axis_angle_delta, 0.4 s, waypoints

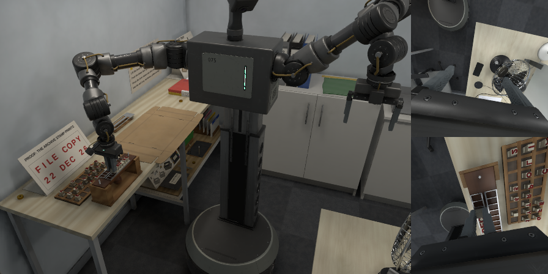R 451 -393 133, 0 0 -100, 4 -100 0, 15. L 354 525 501, 0 0 -100, 0 100 0, 110. Base. Camera 1315 448 976, -77 -36 -52, -41 91 -2

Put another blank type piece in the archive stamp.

right position: -0.1 -0.1 -1.0; rotation: -0.57 0.73 -0.39 0.1; gripper: 0.8
left position: 0.0 -0.1 0.0
base: 0.0 0.0 0.0
